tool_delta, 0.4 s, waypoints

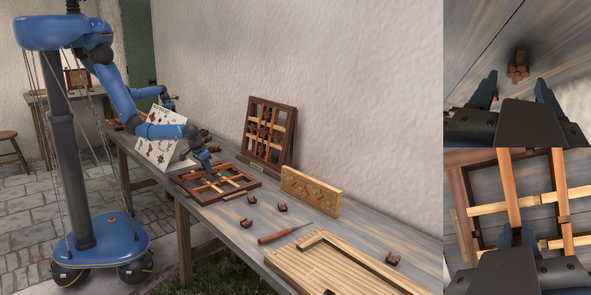R -73 661 1430, 31 93 21, 56 0 -83, 18. L -361 659 2331, 35 93 -15, 39 0 92, 66. Base. Camera 714, 0 36 93, 100 1 0

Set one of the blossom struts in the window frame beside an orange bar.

R494499520500500500482 L510501526500500500460 B500500500
